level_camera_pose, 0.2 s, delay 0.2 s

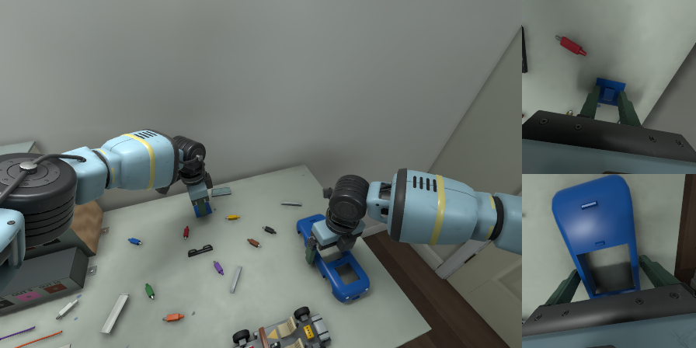R 176 554 314, 0 100 1, 94 0 35, 105. L -184 555 466, 0 100 1, -40 0 91, 32. Base. Head 0 42. Camera 574, 0 67 74, 100 0 0
R544638329500600501594500535105 L454639366500600501460500591032 B500500500 E500500

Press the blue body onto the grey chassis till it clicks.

R544638329500600501594500535080 L454639366500600501460500591000
